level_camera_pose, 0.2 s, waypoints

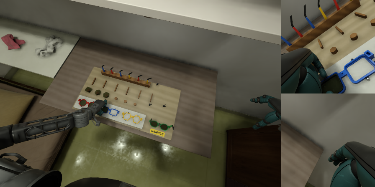R 477 480 99, 0 100 0, 30 0 96, 96, tips 15 -12 123, 21 106 124, 4 106 125, -13 107 122. L -253 794 192, 2 100 0, -31 0 -95, 18, tips 17 -24 107, 17 -71 108, 6 -44 73, -10 -40 65. Base. Head 17 69. Camera 821, 0 93 36, 100 0 0
R619620275500600500530500596096t500500500i500500500m500500500r500500500 L437699298502600500469500405018t500500500i500500500m500500500r500500500 B500500500 E500500

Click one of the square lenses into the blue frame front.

L437699298501600500469501405010t501495499i501505500m500500501r500500501
